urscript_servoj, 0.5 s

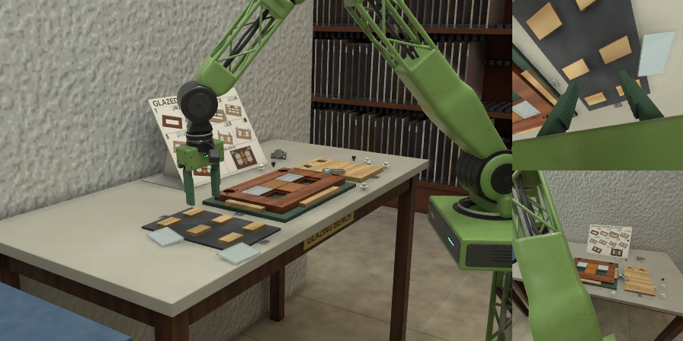R joints -13 36 106 -5 41 60, 796 159 67, -3 -7 -100, 68 73 -7, 68. Torso joints 558. Base. Camera 582 1551 497, 6 -97 -25, -100 -6 0
servoj([-0.2308, 0.6253, 1.8434, -0.0867, 0.7224, 1.0468])
rq_move(88)
set_torso([0.558])
set_base([0.000, 0.000, 0.0000])

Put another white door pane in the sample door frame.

servoj([-0.2956, 0.7403, 1.6176, -0.0799, 0.8543, 1.2174])
set_base([0.000, 0.000, -0.0003])
